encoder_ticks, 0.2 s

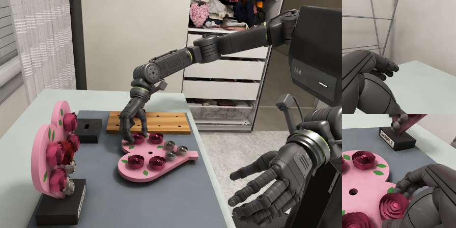R joints 66 29 -79 68 97 -43 2, 607 -46 58, -24 38 -89, 84 54 0, 34, tips 12 16 104, 21 63 105, 5 63 105, -8 35 47, -18 35 43. L joints -5 29 11 138 -3 -74 86, 484 360 211, 77 -15 -61, -38 -88 -27, 81, tips 13 10 103, 18 -89 104, 3 -90 105, -11 -90 102, -24 -88 86. Torso joints 669. Base. Camera 653 646 480, -18 -88 -44, -98 16 8
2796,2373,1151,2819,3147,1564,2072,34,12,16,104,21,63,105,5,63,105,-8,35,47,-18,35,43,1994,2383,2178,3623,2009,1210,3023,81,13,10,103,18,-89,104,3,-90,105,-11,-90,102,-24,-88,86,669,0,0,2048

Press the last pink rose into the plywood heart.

2788,2368,1154,2806,3150,1568,2057,19,16,45,95,18,48,102,5,49,100,-8,35,47,-18,35,42,1995,2383,2178,3622,2009,1210,3023,81,13,10,103,18,-89,104,3,-89,105,-11,-90,102,-24,-88,86,669,0,0,2048
